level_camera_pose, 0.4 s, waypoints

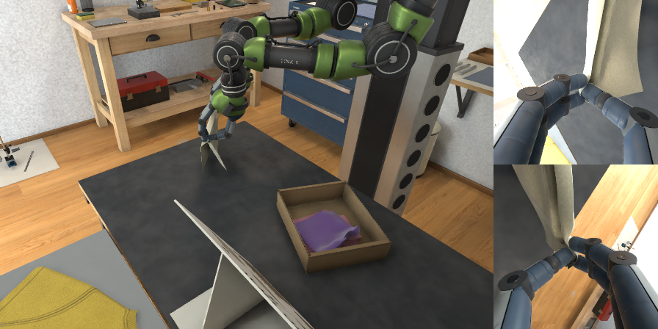R -90 486 1010, -58 81 4, -81 -58 6, 0, tips 0 -11 144, 12 1 147, -12 2 146. L -106 477 812, -58 81 4, 81 58 -6, 0, tips 0 15 143, 12 4 144, -12 5 144. Base. Camera 617, 1 58 82, 100 -1 0
R477622502442581504419442506000t500500500i500500500m500500500 L474619453442581504581558494000t500500500i500500500m500500500 B500500500

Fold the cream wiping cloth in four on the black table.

R474625503438579504421438506000t500517492i500484492m500487493 L470622453439579504579562494000t500487495i500509495m500509495
